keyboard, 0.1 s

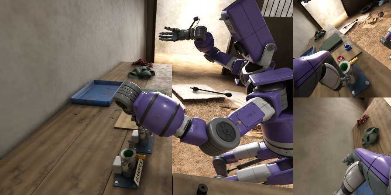R 107 67 1108, -98 -15 -12, -17 39 91, 96, tips 15 -12 123, 21 106 124, 4 106 125, -13 107 122. L -17 406 557, 0 100 1, -19 1 -98, 0, tips 23 -37 124, 17 -47 124, 7 -45 62, -10 -43 56. Base. Camera 520, 1 43 90, 100 -3 0

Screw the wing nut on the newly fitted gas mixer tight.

L> thumb 3 15 7 index -3 -13 8
